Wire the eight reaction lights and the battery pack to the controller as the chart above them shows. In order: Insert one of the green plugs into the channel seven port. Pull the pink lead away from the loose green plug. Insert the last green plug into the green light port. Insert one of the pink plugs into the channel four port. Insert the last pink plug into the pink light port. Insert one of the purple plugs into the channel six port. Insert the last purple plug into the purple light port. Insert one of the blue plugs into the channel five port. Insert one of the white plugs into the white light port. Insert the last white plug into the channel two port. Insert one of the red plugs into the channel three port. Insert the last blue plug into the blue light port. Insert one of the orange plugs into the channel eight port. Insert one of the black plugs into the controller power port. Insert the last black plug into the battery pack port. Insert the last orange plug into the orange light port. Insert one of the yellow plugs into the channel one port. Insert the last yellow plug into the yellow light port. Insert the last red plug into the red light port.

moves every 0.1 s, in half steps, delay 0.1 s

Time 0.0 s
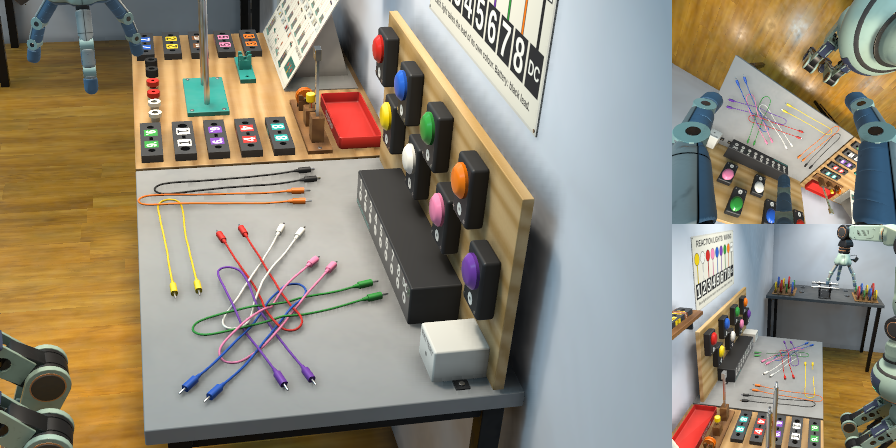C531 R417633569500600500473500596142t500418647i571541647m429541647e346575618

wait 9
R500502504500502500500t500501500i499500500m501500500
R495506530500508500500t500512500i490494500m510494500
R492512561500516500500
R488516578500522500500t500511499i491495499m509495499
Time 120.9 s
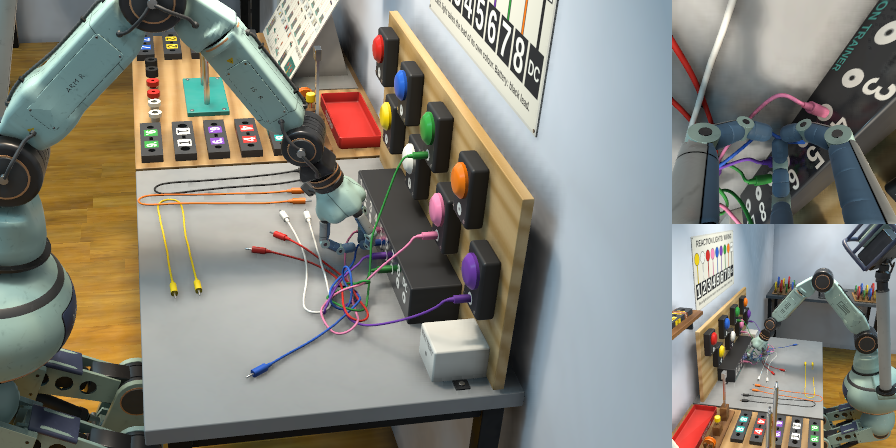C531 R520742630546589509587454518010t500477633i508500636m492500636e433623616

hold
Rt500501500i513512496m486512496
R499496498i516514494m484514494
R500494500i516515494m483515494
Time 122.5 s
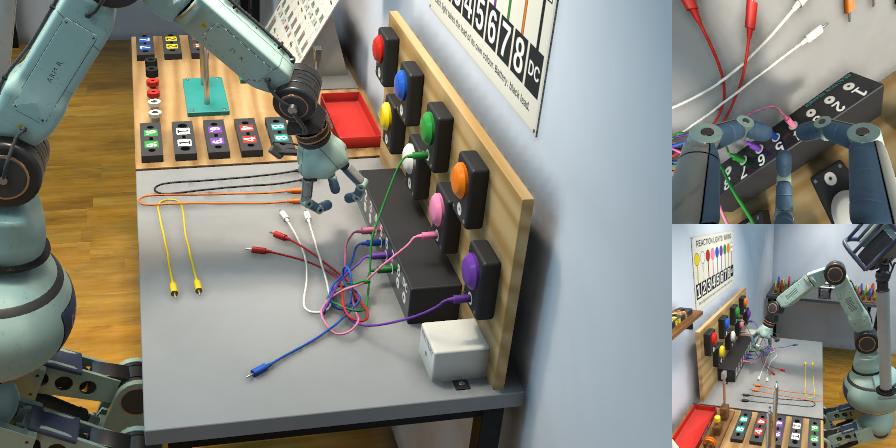C531 R506723640525594524567465566030t500477633i520511633m480512633e420613615

R473502547487434511500
R474504549487434510500
R475506546486434508500
R475508546485434506500
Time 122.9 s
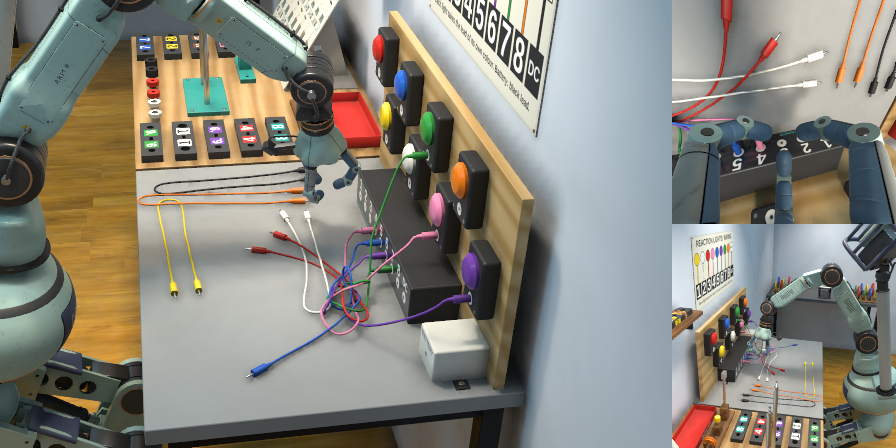C531 R499724650507597522528477593030t500477633i520511633m480512633e424616619

R475510546486434503500
R479516540487442501500
R484522530487450501500
R489522517494472500500
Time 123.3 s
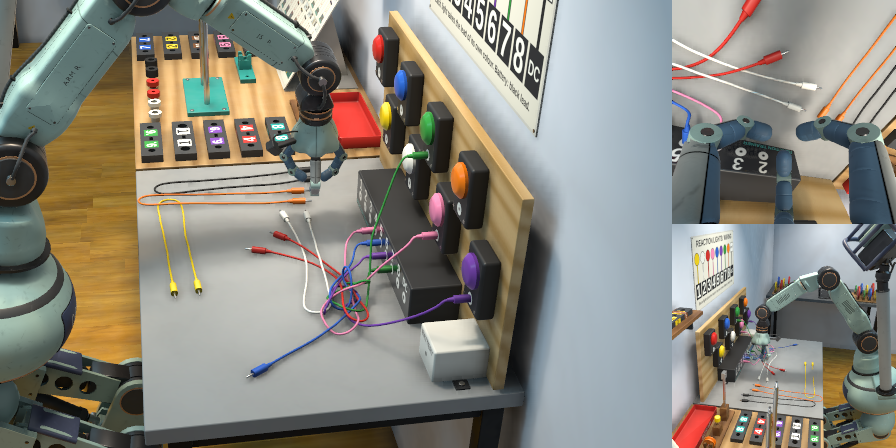C531 R494728658498599512485488598030t500477633i520511633m480512633e427620624

R497518508
R499512503500498500500
hold
hold
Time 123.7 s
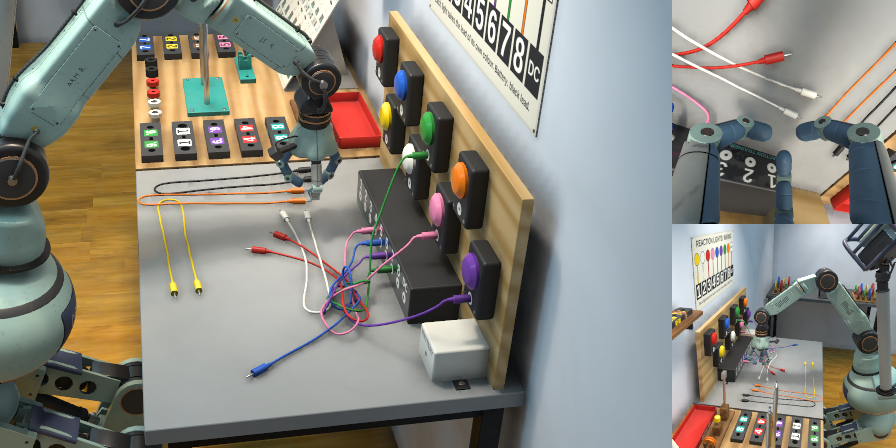C531 R494730659497599511480488597030t500477633i520511633m480512633e428621625

hold
R499522498500504500500
R497546499
R498560501502504499500
R498562501501504497500
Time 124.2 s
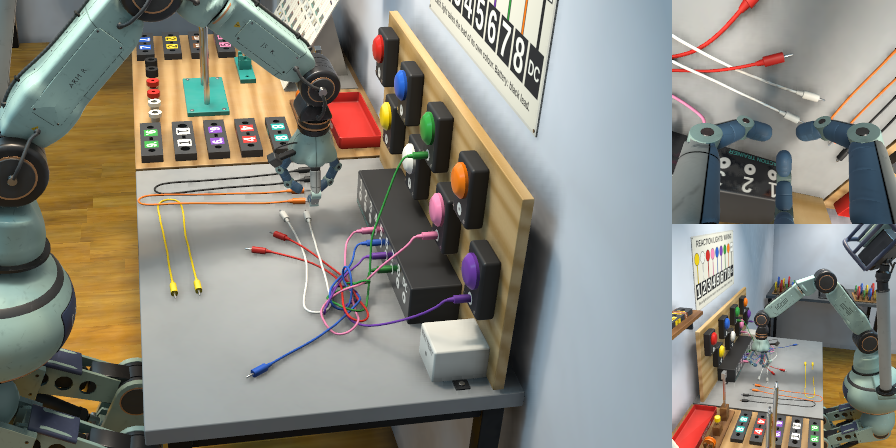C531 R494737659497599511482488598030t500477633i520511633m480512633e431623626

R500556500
R498548501500502500500
R500534500
R500522500
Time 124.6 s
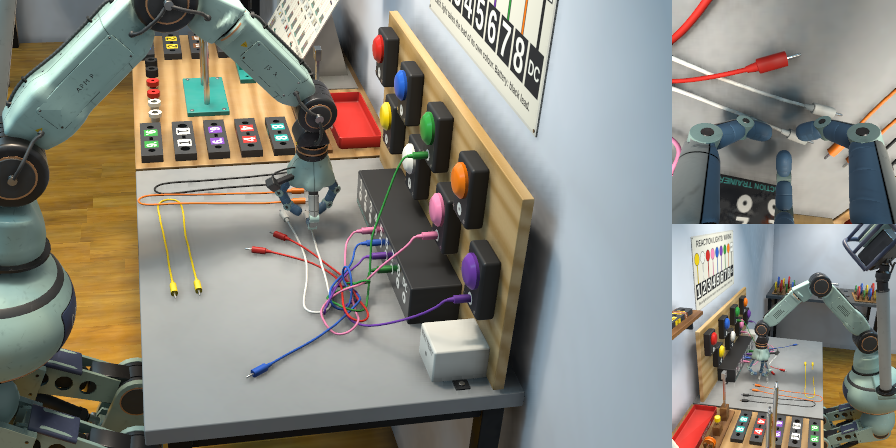C531 R493748659498599512484488598030t500477633i520511633m480512633e436628627

R500512500
hold
hold
hold
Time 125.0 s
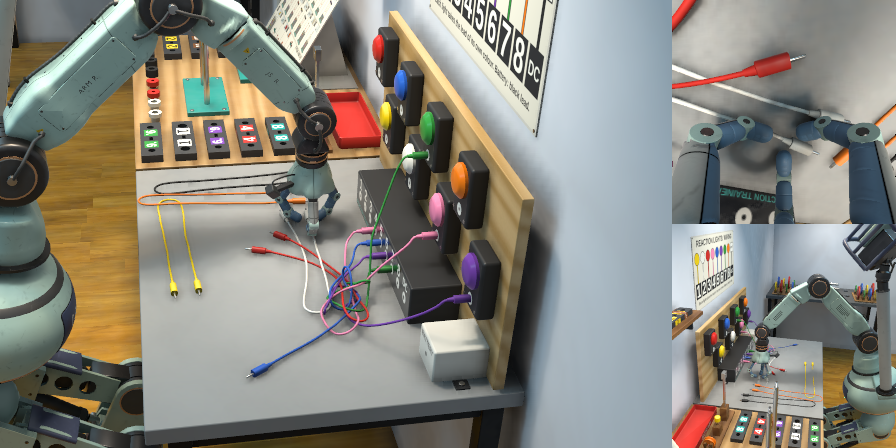C531 R493750659498599511484488598029t500478631i520511633m480512633e436628628

Ri492496503m508496503
hold
Ri492496502m508496502
Ri493495502m510494498
Ri490494498m511494497
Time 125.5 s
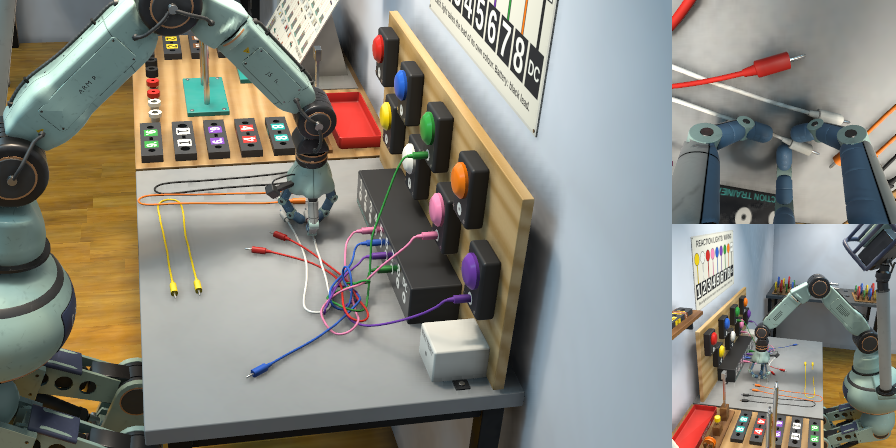C531 R493750659498599511484488598018t500478631i513508636m487508636e436628628

Ri490493496m511494496
Ri490494495m512495495
Rm512495494
hold
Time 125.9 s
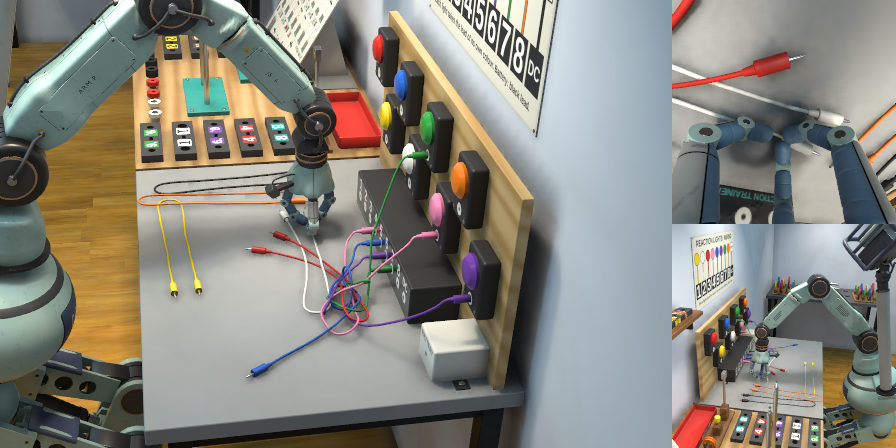C531 R493750659498599512484488598010t500478632i508502636m492502635e436628628

Rm511497493
hold
Ri492499496
R500504500
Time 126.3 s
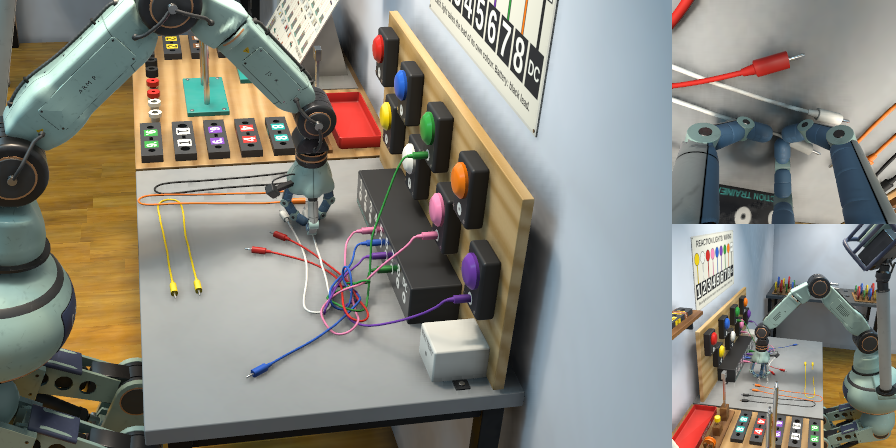C531 R493750659498599512484488598009t500478632i509501636m493502635e436628628

R500498500
R500490500
R504476499502502499500
R507460497502510499500
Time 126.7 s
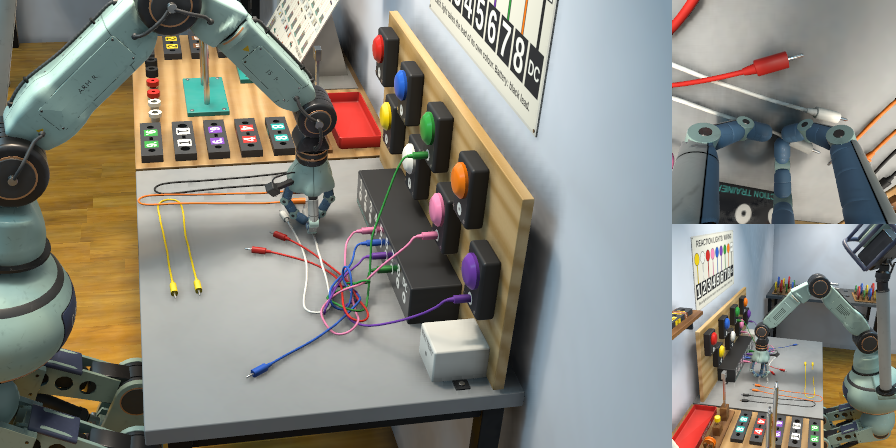C531 R494747659498599512485488598010t500477633i509501636m493501635e435627627

R516444492500530500500
R525430488500550500500
R532422488500562500500
R534424487501564502500
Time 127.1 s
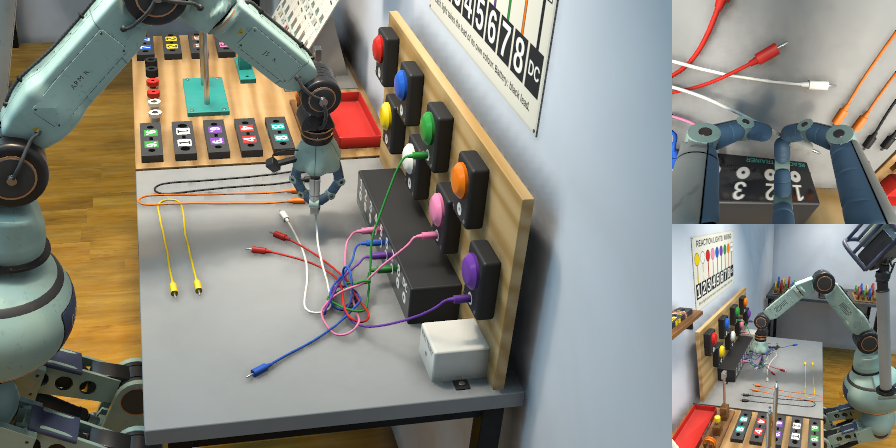C531 R499733657503599512517488598010t500477633i509500636m493501635e430622624

R535428484501562502500
R533432485500556500500
R528442489500538500500
R522458491500520500500
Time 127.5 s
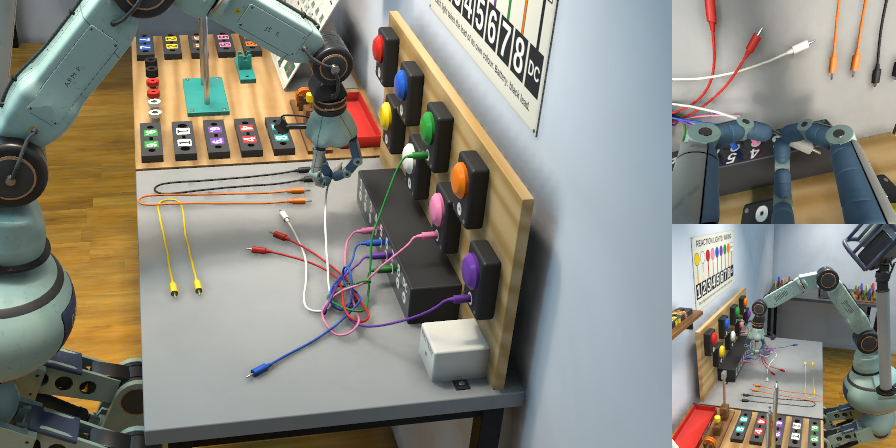C531 R506718654506599511553488584010t500477633i509500636m493501635e427619622

R522482485502522499500
R524502478503536497500
R530512471503552497500
R536514466503564497500
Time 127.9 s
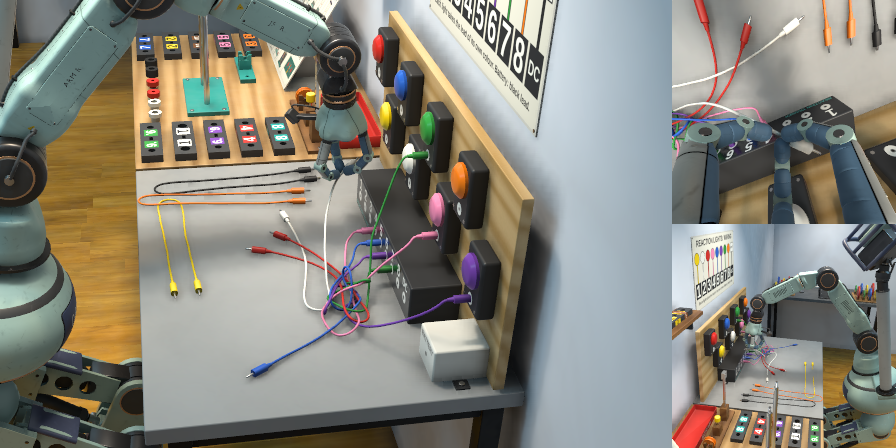C531 R511717649511599510574486566010t500477633i509500636m493501635e428620621

R547514471504568494500
R550512478502566493500
R547508488500550496500
R540504497501534497500
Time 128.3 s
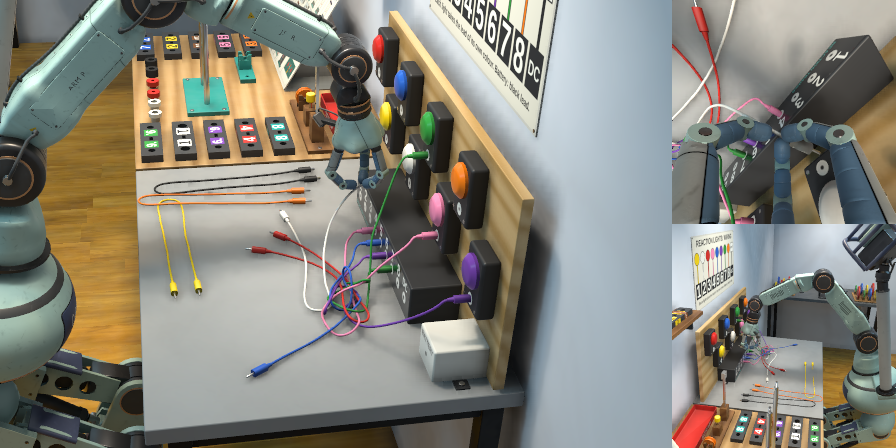C531 R522720644517598505595482527010t500477633i509500636m493501635e433624621

R529502502501518497500
R516500502
R507500502
hold
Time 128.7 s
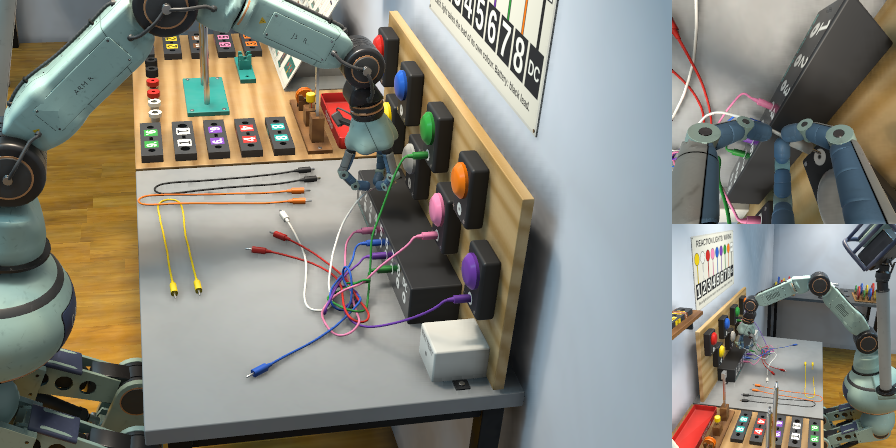C531 R526720645519598504596481519010t500477633i509500636m493501635e436627622

hold
hold
R504502494
R508504488
R511506489
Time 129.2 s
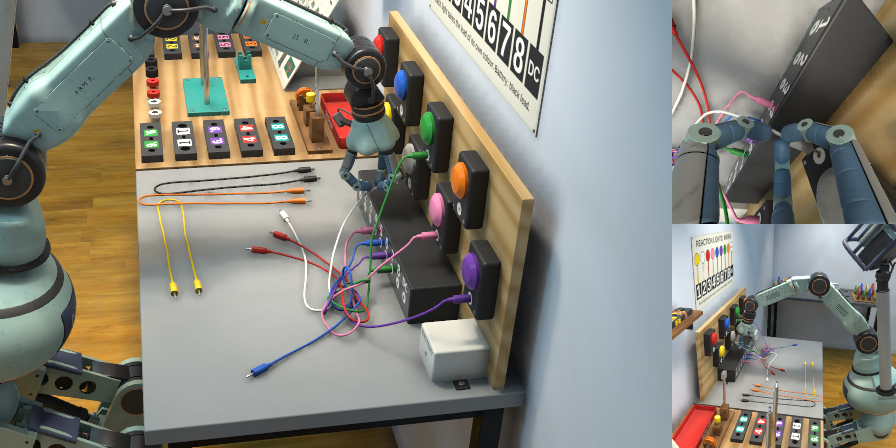C531 R527720643519598504596481519010t500477633i509500636m493501635e437627621

R512508493
R514510497
R512508497
R506500500
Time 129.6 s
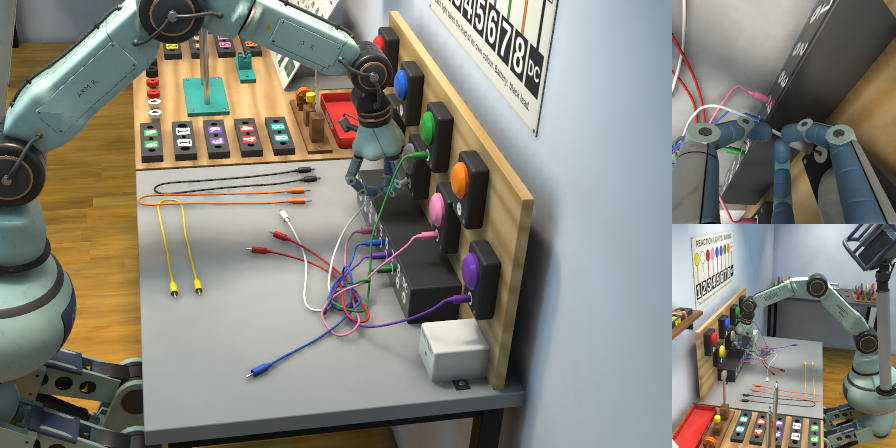C531 R530722642519598504596481519010t500477633i509500636m493501635e439630621

R503492503
R502488506
R504488505499500498500
R504486505502500493500
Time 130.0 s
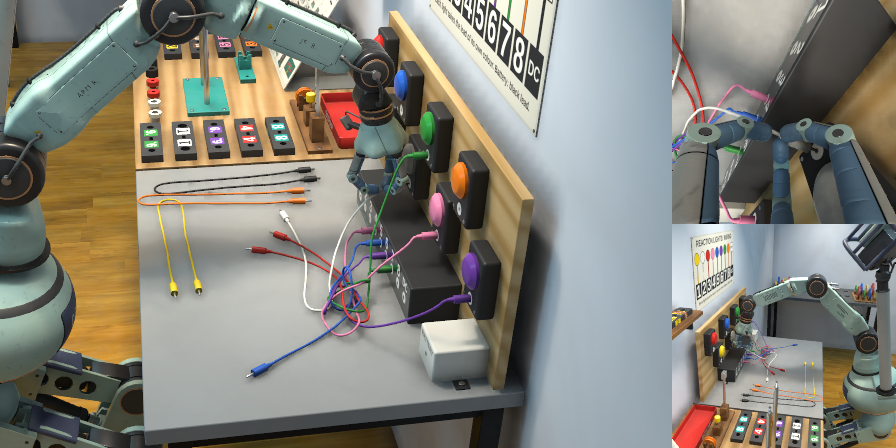C531 R530720643519598504596481519010t500477633i509499635m493500635e439629622

R507486506501500487500
R512488504502500478500
R519496503504498473500
R521496505507498467500
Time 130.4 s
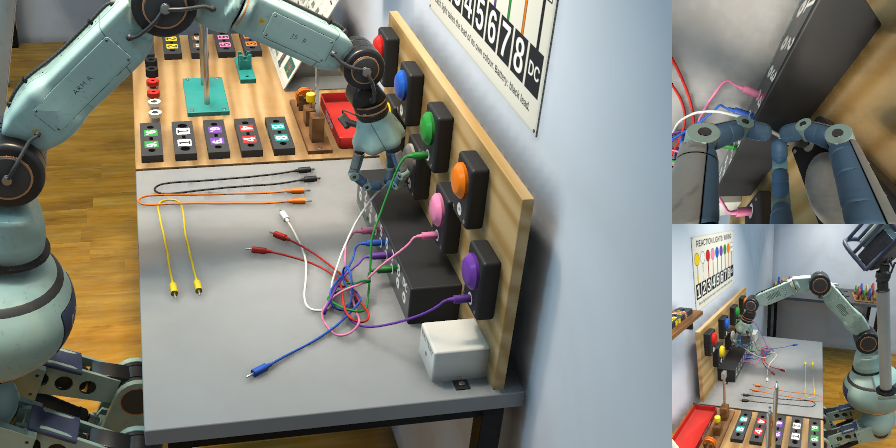C531 R532719644532595506593467519011t500476633i509497635m493497635e434625621

R526496505507498467500
R528494506505500479500i492505498m511504495
R527496504503500490500
R526494505i491506498
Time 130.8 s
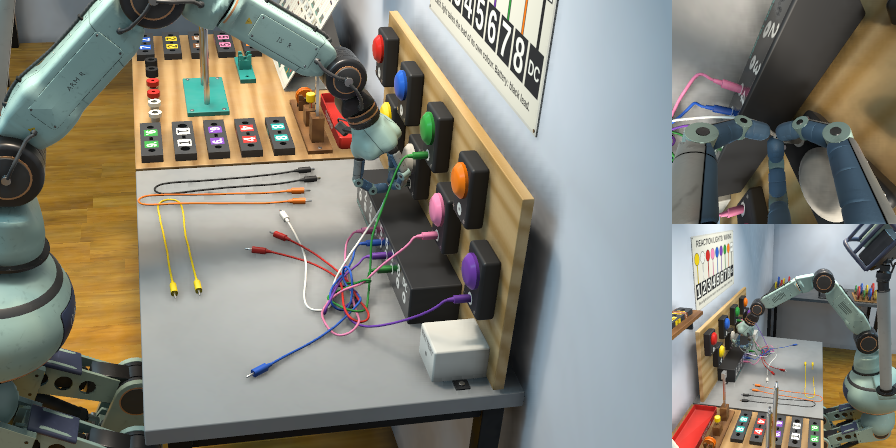C531 R535718644545589509587454518016t500474633i510492633m493492633e432623620

Rm511507496
hold
hold
R504496500
R491498499
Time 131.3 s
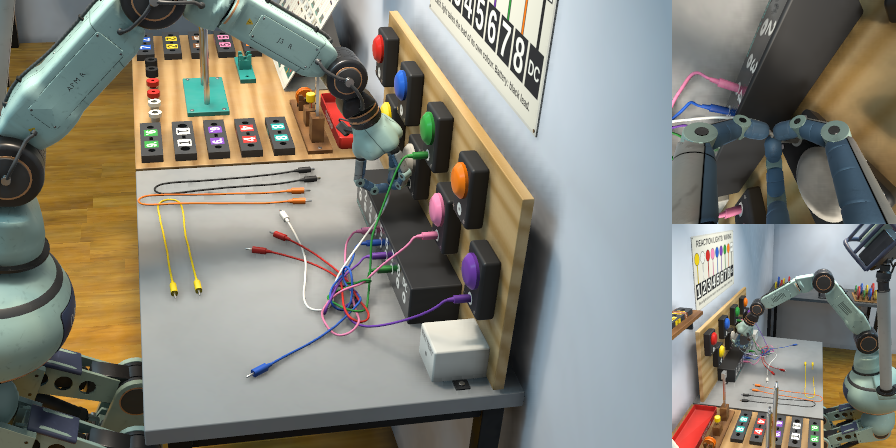C531 R535718644545589509587454518018t500474634i510491633m493491632e432622620

R486498497
R486498497
R491498499
R496498500
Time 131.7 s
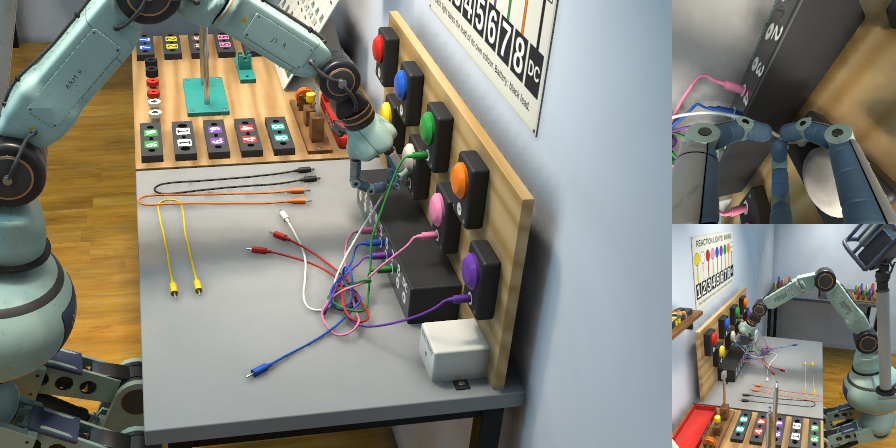C531 R532718644546588509586453518010t500477632i509500636m493499636e430621620

hold
hold
Rt500501500i512511495m486512495
Ri514513494m483514494
R498494501i515514494m483515494
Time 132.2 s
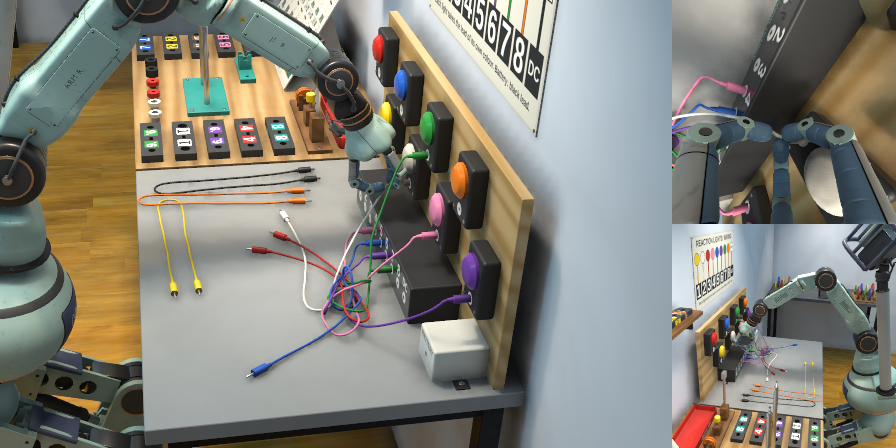C531 R532718644546588509586453518016t500478632i513505633m489505633e429620620

R498492501t500499500i506506499m493506500
R493482498i500500502m500500502
R486470497
R472454494i497498501m503498501
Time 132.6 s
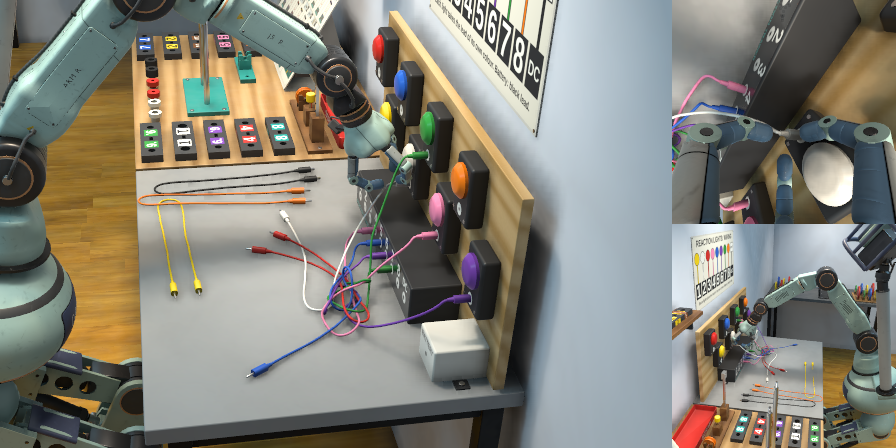C531 R531715644546588509586453518033t500477632i522513632m478513632e427618619

R458446493500498500500
R455468500499490503500
R459502510498476507500
R459522516497458510500
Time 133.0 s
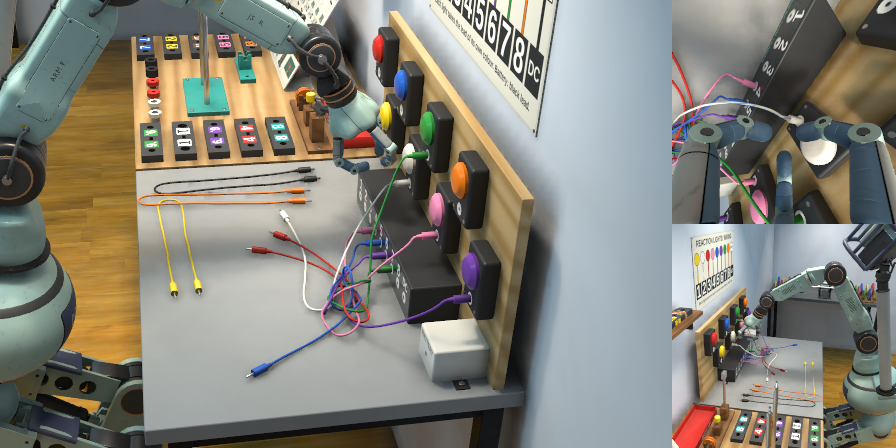C531 R522707643545589512585454523030t500477632i520512632m480512632e419613617

R455526518494444511500
R452524519492438514500
R452524519492436514500
R452524519492434512500
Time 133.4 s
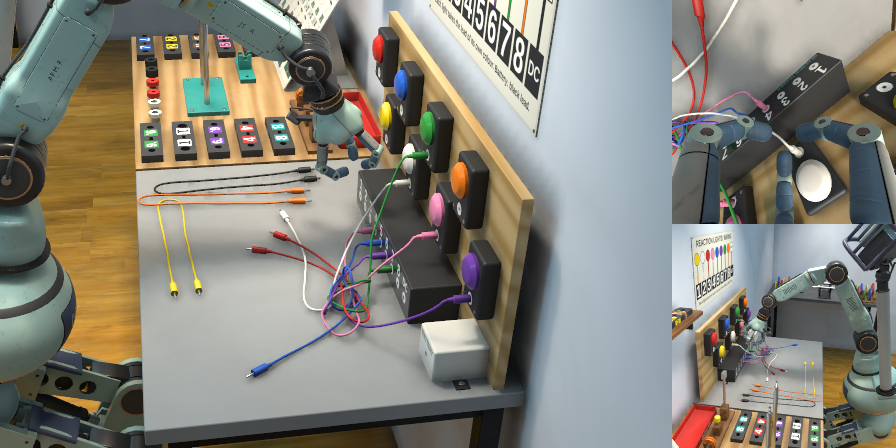C531 R512713647530593523572462558030t500477632i520512632m480512632e419613617

R452526519488436509500
R452526521488436509500
R452524521488436507500
R452524521487436505500
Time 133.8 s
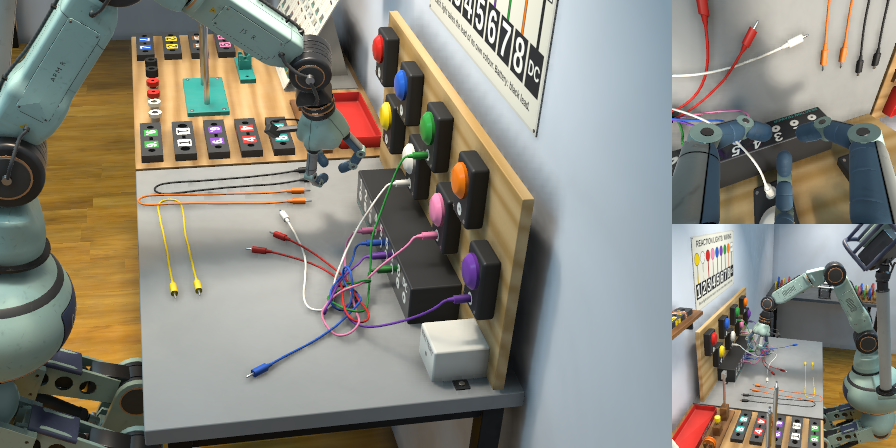C531 R501718652512596525538472588030t500477632i520512632m480512632e421614618

R450526522484436504500
R452526521486438503500
R454528520486438501500
R459528516487444501500
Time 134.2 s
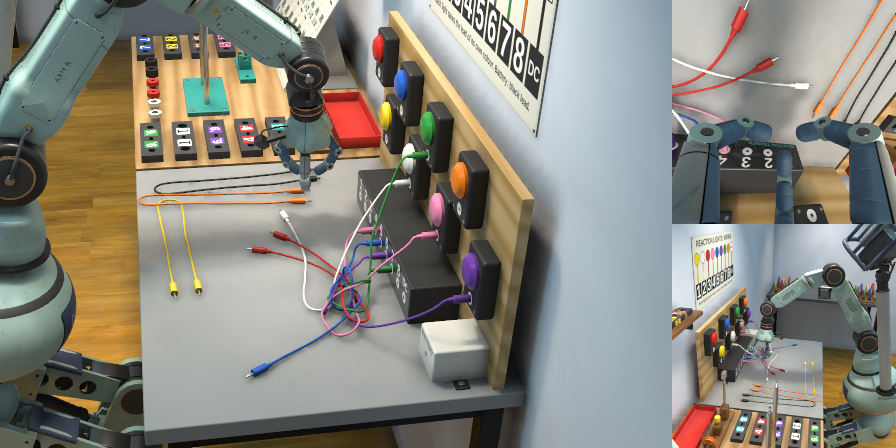C531 R490724656499598518493482598030t500477632i520512632m480512632e421615621

R465528516491454499500
R480524510495474498500
R491520504
R496510501
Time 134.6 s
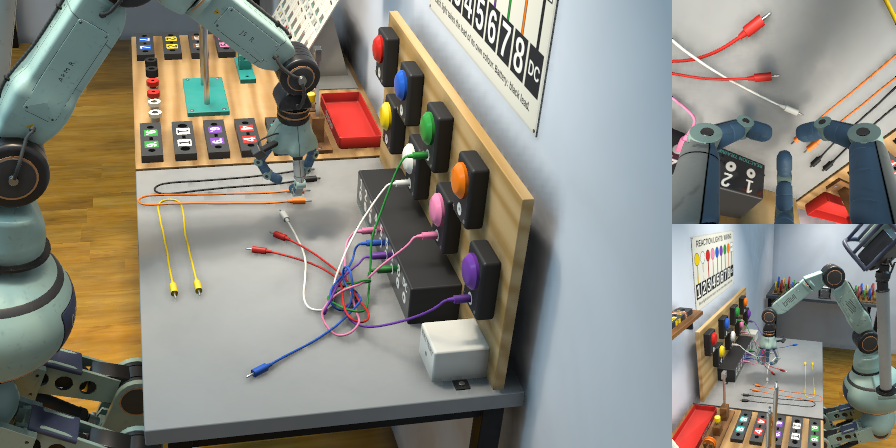C531 R483729658496599511466488593030t500477632i520512632m480512632e422616623

hold
R500500500
hold
R500504500
R500522500
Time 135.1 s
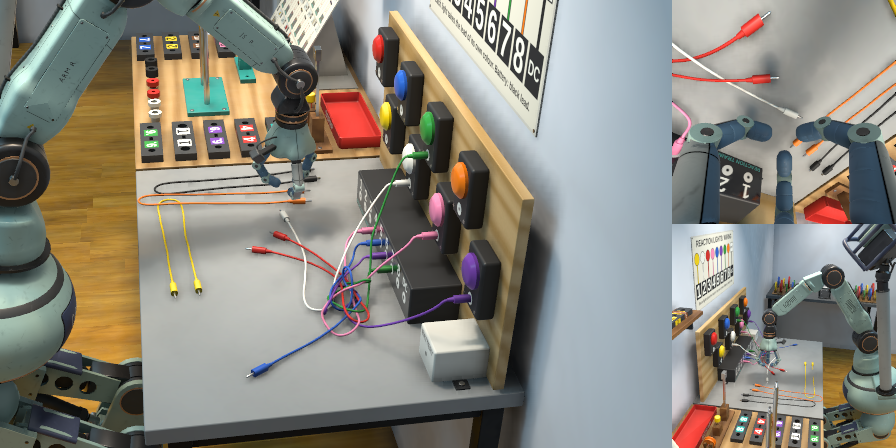C531 R483730658496599511466488593030t500477632i520512632m480512632e422616624

R499544498501500502500
R499560498
R500562500
R500558500
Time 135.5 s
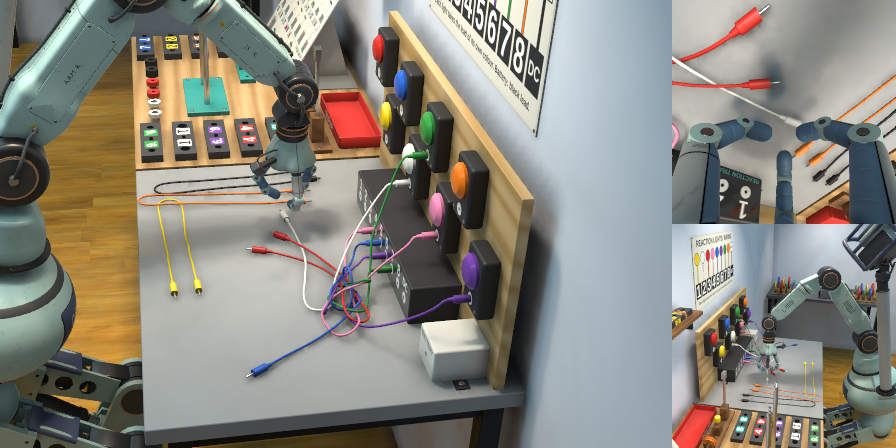C531 R483740658495599511466488593030t500477632i520512632m480512632e428621626

R500548500
R500536500
R500524500
hold
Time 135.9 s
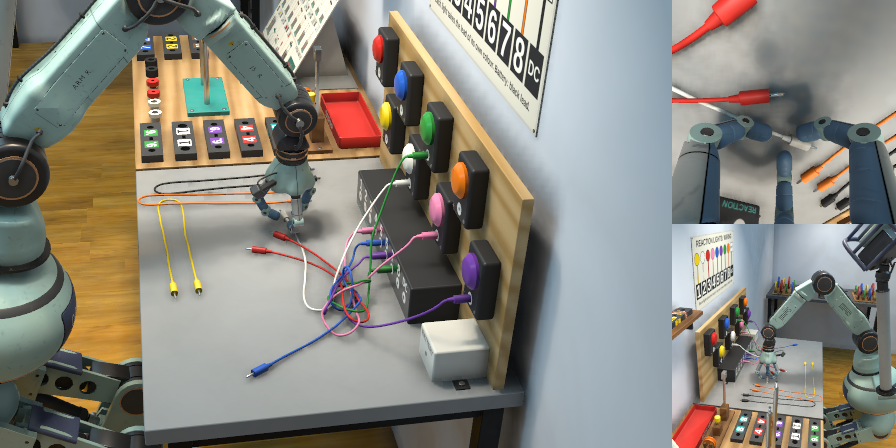C531 R483750658495599511466488593029t500477632i520512632m480512632e432624627

R498506501
Rt500499502
Rt500499503
hold
Rt500498503
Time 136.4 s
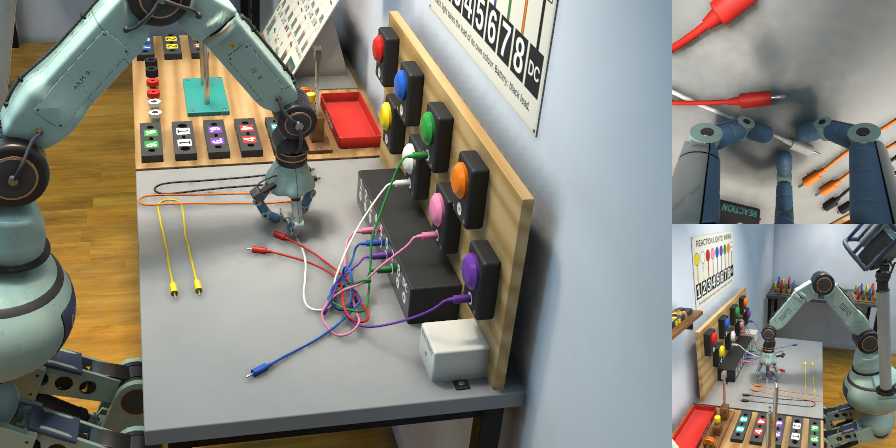C531 R483750658496599511466488593029t500478631i520512632m480512632e432624627

hold
Ri493495502m507495502
hold
Ri492495502m507495502
Ri491495500m509495500
Ri490495498m510495498
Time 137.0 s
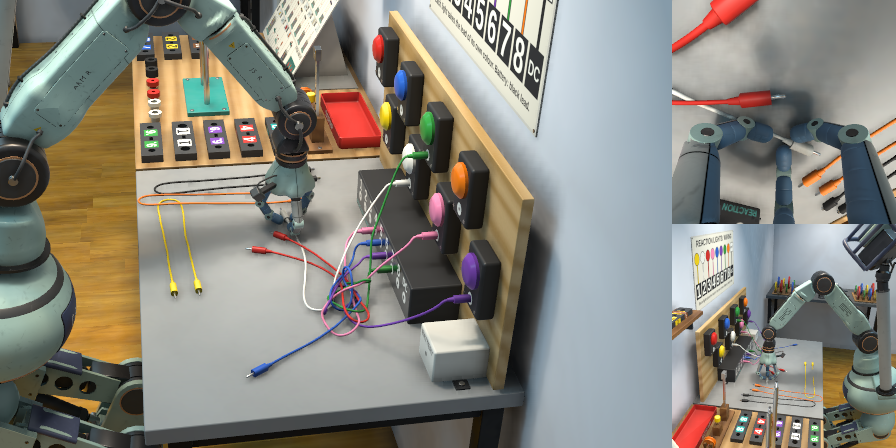C531 R483750658496599511466488593018t500478631i513507635m487507635e432624627

Ri489494496m510494497
Ri489495495m511495496
Ri488496494m512495495
Rt500498503
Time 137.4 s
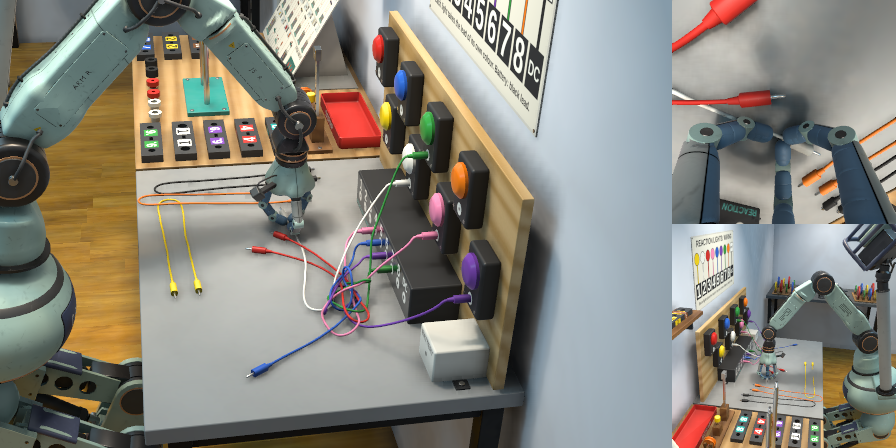C531 R483750658496599511466488593010t500478632i508502635m492503635e432624627

Ri488497493m511497494
hold
hold
R498502501
